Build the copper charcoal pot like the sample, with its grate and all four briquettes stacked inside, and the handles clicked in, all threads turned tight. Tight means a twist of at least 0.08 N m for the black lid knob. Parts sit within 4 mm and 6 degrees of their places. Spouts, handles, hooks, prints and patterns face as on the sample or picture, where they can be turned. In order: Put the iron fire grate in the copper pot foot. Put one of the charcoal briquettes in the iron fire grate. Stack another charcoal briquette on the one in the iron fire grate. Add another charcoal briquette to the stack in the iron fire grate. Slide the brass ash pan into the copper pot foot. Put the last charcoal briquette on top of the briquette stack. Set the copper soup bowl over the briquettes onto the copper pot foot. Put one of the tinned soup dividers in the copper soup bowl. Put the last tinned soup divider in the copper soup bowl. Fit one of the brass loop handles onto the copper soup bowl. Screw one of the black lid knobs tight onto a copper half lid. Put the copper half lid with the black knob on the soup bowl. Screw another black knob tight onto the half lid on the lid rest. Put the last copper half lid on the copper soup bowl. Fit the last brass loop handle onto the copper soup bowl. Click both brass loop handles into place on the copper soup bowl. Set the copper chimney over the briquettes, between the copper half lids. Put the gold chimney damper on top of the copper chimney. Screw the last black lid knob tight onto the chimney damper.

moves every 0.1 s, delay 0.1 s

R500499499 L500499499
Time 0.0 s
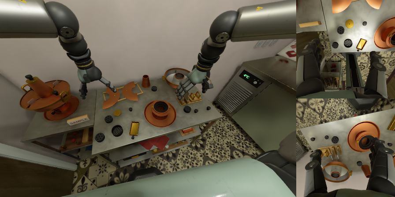C548 R562596346500600500402500482126t500425645i523574647m500574647r477574647e612502295 L439589340499600500598501519126t500576645i523426647m500426647r477426647e400502278 E490548

L501506496t500496500i500504500m500504500r500504500
L503516491t500493500i500507500m500507500r500507500
L505529486t500490500i500510500m500510500r500510500
L507539483t500489500i500510500m500510500r500510500
L509546480500500499500t500490500i500511500m500511500r500511500
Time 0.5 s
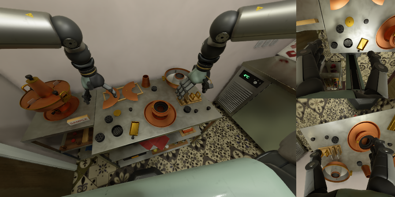C548 R562596346500600499402500482126t500425645i523574647m500574647r477574647e612502295 L441598336499600500598501519115t500568645i523435647m500435647r477435647e398505279 E490548

L510547479t500492500i500511500m500511500r500511500
L509548479t500494500i500504500m500504500r500504500e496522512
L509548479t500494500i500504500m500504500r500504500e499522513
L510547479t500500501e500525514
L510547479t500486501i500511500m500511500r500511500e500526514
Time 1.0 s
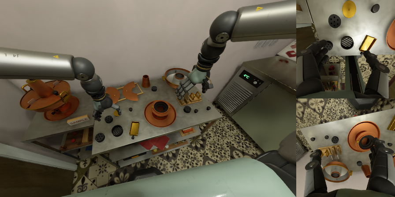C548 R562596346500600499402500482126t500425645i523574647m500574647r477574647e612502296 L446625326499600500598501519094t500557646i523445647m500445647r477445647e394517285 E490548

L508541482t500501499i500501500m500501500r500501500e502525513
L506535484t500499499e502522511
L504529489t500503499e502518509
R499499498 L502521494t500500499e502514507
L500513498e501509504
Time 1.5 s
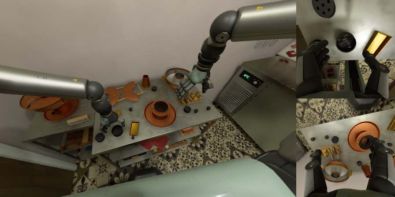C548 R562596346500600499402500482126t500425645i523574647m500574647r477574647e612503295 L450646318500600500598500519090t500555646i523447647m500447647r477447647e396531292 E490548

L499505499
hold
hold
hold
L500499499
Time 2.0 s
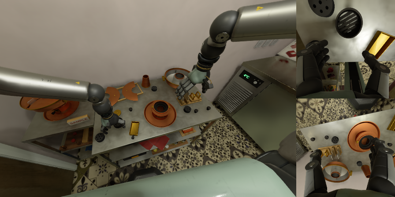C548 R562596346500600499402500482126t500425645i523574647m500574647r477574647e612502295 L450647318500600500598500519089t500554645i523447647m500447647r477447647e396532292 E490548

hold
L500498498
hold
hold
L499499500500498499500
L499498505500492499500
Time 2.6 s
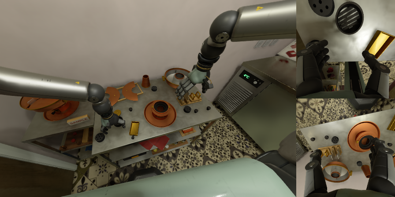C548 R562596346500600499402500482126t500425645i523574647m500574647r477574647e612502295 L450647318500600500598500519089t500554645i523447647m500447647r477447647e396531292 E490548

L498497511500485500500
L497495518500477501500
L497494523500471500500
L497493525500469500500
L496493524500469500500e505502504
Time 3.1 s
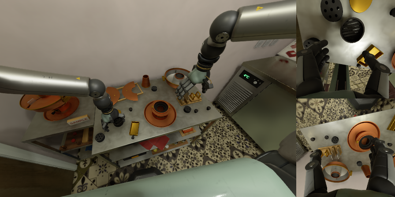C548 R562596346500600499402500482126t500425645i523574647m500574647r477574647e612502295 L449645326500600500587500550089t500554645i523447647m500447647r477447647e396533293 E490548

L497495520500472500500
L498497516500477500500
L499504509500487500500
L499510503
L499508500
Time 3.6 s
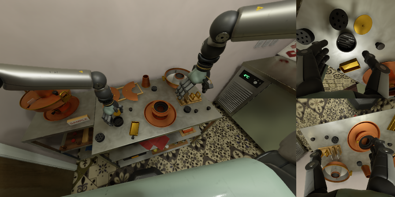C548 R562596346500600499402500482126t500425645i523574647m500574647r477574647e612502295 L448644336500600499556500583089t500554645i523447647m500447647r477447647e398535295 E490548

hold
hold
hold
L500507499
L500514500
L500519500
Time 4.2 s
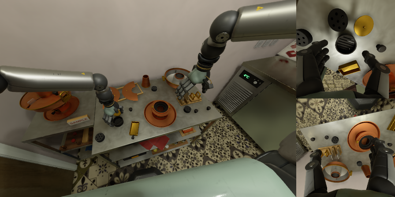C548 R562596346500600499402500482126t500425645i523574647m500574647r477574647e612502295 L448647336500600500556500583089t500554645i523447647m500447647r477447647e398537295 E490548

L500519501
L500516500
L500511499
L500506499
hold
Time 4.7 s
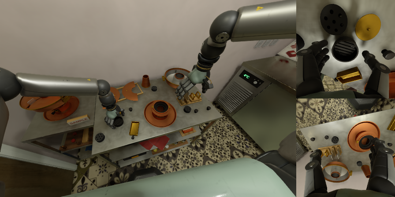C548 R562596346500600499402500482126t500425645i523574647m500574647r477574647e612502295 L448656337500600500556500583089t500554645i523447647m500447647r477447647e400543297 E490548

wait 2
Lt500496500i500503500m500503500r500503500
Lt500492500i500506500m500506500r500506500
Lt500489500i500509500m500509500r500509500
Lt500490500i500511500m500511500r500511500
Li500511500m500511500r500511500
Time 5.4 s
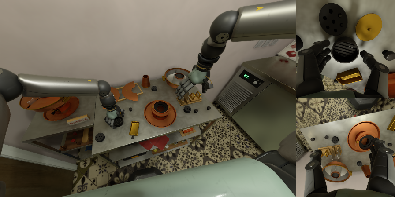C548 R562596346500600499402500482126t500425645i523574647m500574647r477574647e612502295 L448657337500600500556500583075t500547645i523454647m500454647r477454647e400543297 E490548

Lt500495500i500512500m500512500r500512500
Lt500501500i500511500m500498500r500511500
Li500499500m500501500r500499500
Lt500496499i500499499m500503499r500499499
Lt500490499i500500499m500507499r500500499
Lt500491499
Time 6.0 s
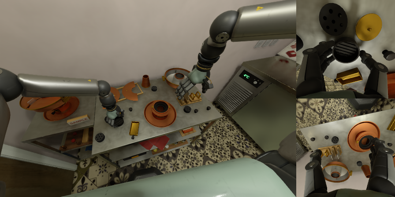C548 R562596346500600499402500482126t500425645i523574647m500574647r477574647e612502295 L448657337500600500556500583066t500543645i523465646m500459647r477465646e400543297 E490548

Lt500487499i500508499m500512499r500508499
Lm500513499
Lt500487499
Lm500513499
L500495499
L500487499
L500479499
L500475499
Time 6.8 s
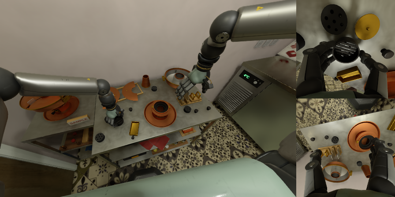C548 R562596346500600499402500482126t500425645i523574647m500574647r477574647e612502295 L448653337500600500556500583065t500543645i523467646m500460647r477467646e400542297 E490548

L500477499e500484497
L499482499
L500488499
hold
hold
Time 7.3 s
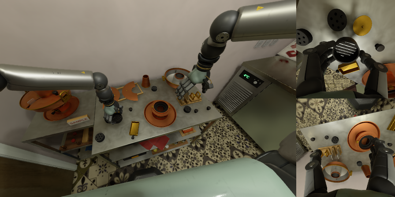C548 R562596346500600499402500482126t500425645i523574647m500574647r477574647e612502295 L448644337500600500556500583065t500543645i523467646m500460647r477467646e399535295 E490548

L499499499
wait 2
L500498499
R500494499e498495502 L500494499e501496501
R500486499e498487502 L500486499e501488501
R499479498e498480502 L500478499e501481501
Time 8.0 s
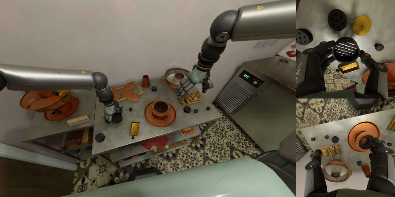C548 R562595346500600499402500482126t500425645i523574647m500574647r477574647e612502295 L448644337500600500556500583065t500543645i523467646m500460647r477467646e399535295 E490548

R499474498e498477501 L499473498e501477500
R500473498e497477501 L499473498e501477500
R500476499e497478502 L499476499e501479501
R499480499e498480503 L500479499e502481501
R499484499e498482504 L500484499e502483502
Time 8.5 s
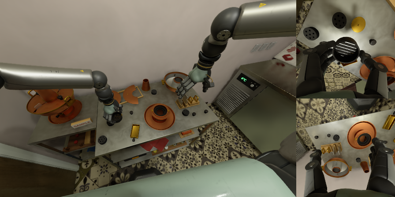C548 R562594346500600499402500482126t500425645i523574647m500574647r477574647e612503295 L448643337500600500556500583065t500543645i523467646m500460647r477467646e399536295 E490548

R500491499e499488504 L500491499e502490502
hold
hold
hold
hold
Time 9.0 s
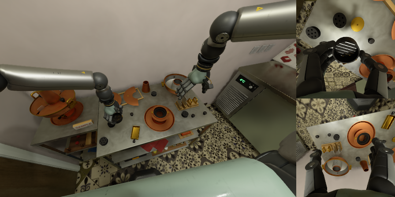C548 R562596346500600499402500482126t500425645i523574647m500574647r477574647e612502295 L448645337500600500556500583065t500543645i523467646m500460647r477467646e399535295 E490548

R499498498
B499495501
B498485504
B496472507
B495459510
B493450512
